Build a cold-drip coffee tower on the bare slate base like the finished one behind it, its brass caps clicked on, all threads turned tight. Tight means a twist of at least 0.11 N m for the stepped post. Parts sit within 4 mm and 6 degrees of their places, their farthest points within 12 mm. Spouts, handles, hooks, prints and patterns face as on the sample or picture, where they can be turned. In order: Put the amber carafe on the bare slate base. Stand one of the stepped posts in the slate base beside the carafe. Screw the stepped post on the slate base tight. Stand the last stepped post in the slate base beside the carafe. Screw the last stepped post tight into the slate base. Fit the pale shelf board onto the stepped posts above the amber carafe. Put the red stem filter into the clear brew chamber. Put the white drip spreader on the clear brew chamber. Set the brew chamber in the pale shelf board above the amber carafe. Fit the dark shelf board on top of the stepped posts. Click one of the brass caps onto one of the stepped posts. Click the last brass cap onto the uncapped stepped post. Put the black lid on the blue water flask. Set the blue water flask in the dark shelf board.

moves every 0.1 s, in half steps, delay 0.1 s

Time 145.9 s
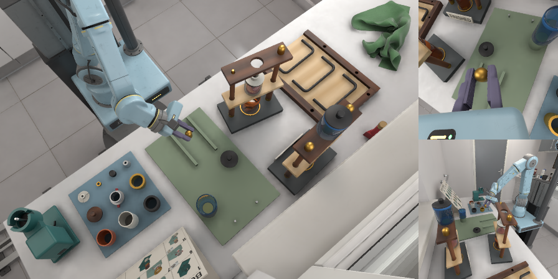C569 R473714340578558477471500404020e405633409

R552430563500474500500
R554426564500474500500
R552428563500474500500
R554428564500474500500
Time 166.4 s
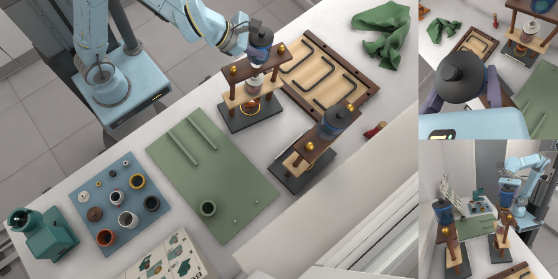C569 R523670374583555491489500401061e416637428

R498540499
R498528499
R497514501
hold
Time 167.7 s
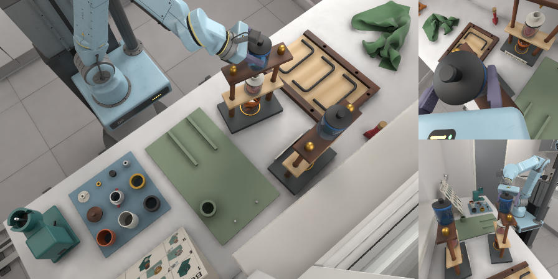C569 R523677374583555491488500401072e416637427

hold
hold
hold
hold
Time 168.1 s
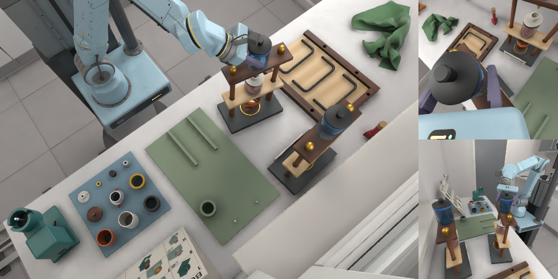C569 R523677373583555491488500401072e417637427

R479484501
R458468504
R442454505
R443454508
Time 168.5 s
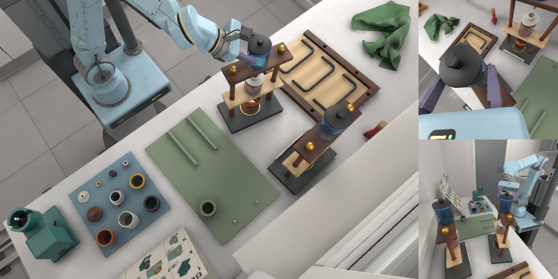C569 R517673373583555491488500401072e411635426

R455462505e422484458
R468472502e437490447
R478478500e441492434
R479480503e447496430
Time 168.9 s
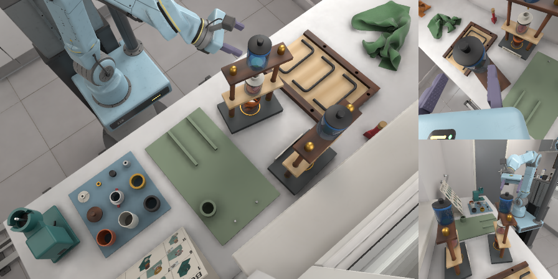C569 R508666374583555491488501401072e394631417

R477478502e451500436
R470468499
R469464505
R481478502
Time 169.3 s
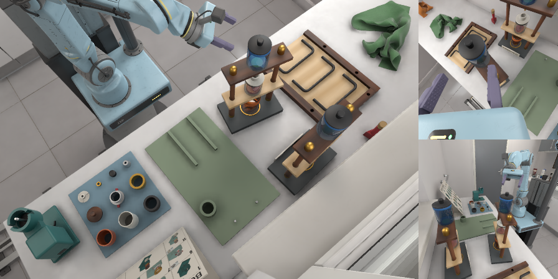C569 R501659375583555491489501401072e381631403

hold
hold
hold
hold
R500500500
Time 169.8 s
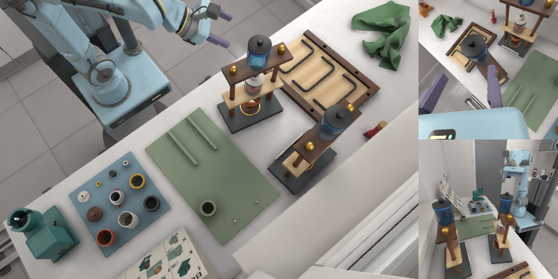C569 R501658375583556491489501401072e381631403

hold
R500502500
hold
hold
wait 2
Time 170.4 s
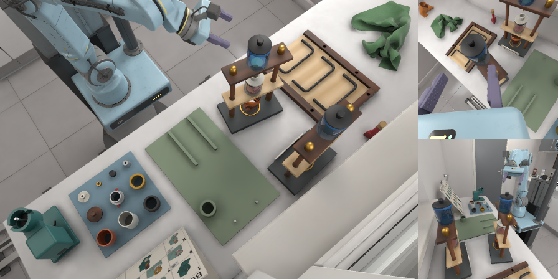C569 R501658375583556491489501401072e381631403

hold
hold
hold
hold
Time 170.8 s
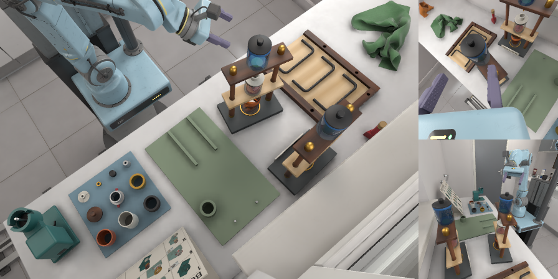C569 R501658375583556491489501401072e381631403

hold
hold
hold
hold
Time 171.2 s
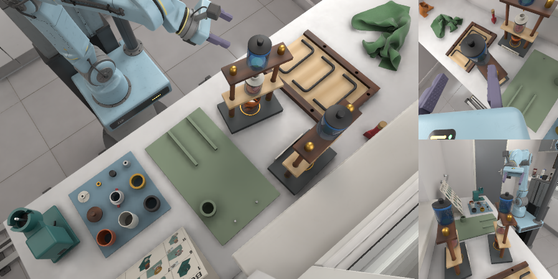C569 R501658375583556491489501401072e381631403

done
